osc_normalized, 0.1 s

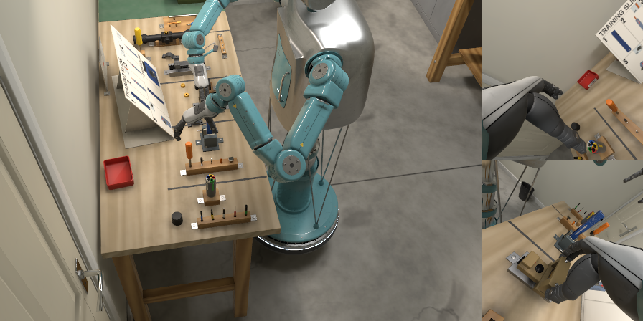R 395 -138 900, 0 0 -100, -1 100 0, 66, tips 15 6 125, 24 87 125, 7 87 125. L 456 258 1133, 0 0 -100, -100 0 0, 96, tips 15 12 123, 21 -106 124, 4 -106 125. Base. Camera 530 1354 2375, -12 -61 -78, -99 17 2

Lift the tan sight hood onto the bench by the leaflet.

[0.001, 0.000, 0.057, 0.000, 0.000, 0.000, -0.06, -0.001, 0.019, 0.001, 0.001, -0.011, 0.000, 0.000, -0.011, -0.005, 0.000, 0.000, 0.000, 0.000, 0.000, 0.000, -1.00, 0.000, 0.000, 0.000, 0.000, 0.000, 0.000, 0.000, 0.000, 0.000, 0.000, 0.000, 0.000]
